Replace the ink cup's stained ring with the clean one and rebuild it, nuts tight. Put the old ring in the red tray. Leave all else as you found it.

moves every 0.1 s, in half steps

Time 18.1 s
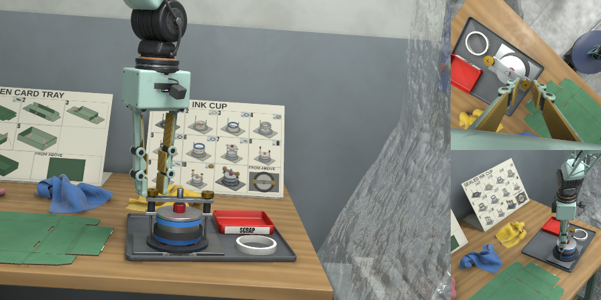C511 R466576548500600499414500450036e416406483

R502502500500580500500
R500500500500580500500
R500500502500580498500
R500500500500580498500
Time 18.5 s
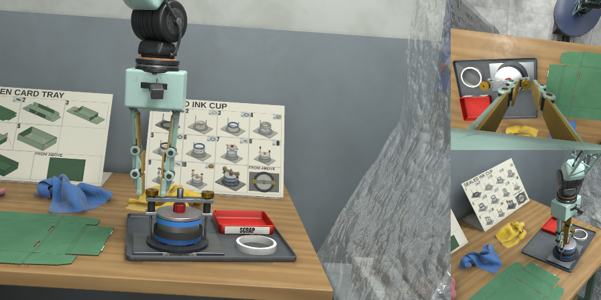C511 R466576548501600500400501502035e416406483

R500500500500580500500
R500500500500580500500
R500500500500580500500
R500500500500580500500
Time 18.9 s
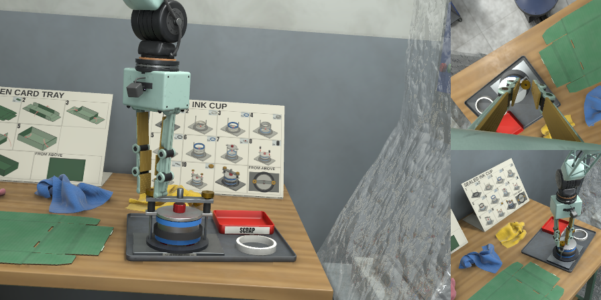C511 R466576548500600499420501560036e416407483

R500500500502580500500
R500500500502580498500
R500500500500580500500
R500500500500578500500
